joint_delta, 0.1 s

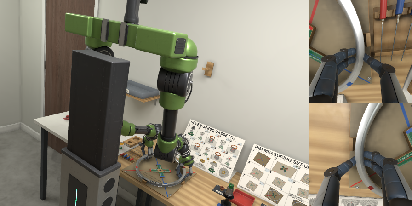R joints -17 9 71 -40 -86 -80, 507 -162 28, 0 0 -100, -21 98 0, 10, tips 0 -13 144, 12 15 146, -12 14 146. L joints -20 11 70 -39 -88 -77, 507 138 29, 0 -1 -100, 20 98 -1, 10, tips 0 10 144, 12 -18 146, -12 -18 146. Torso joints 795. Base. Camera -752 -694 914, 79 52 -31, 59 -80 16

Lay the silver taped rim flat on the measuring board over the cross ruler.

R502512473503502499490t500512495i500487495m500487495 L500512473500499499490t500489495i500513495m500510496 B500500500
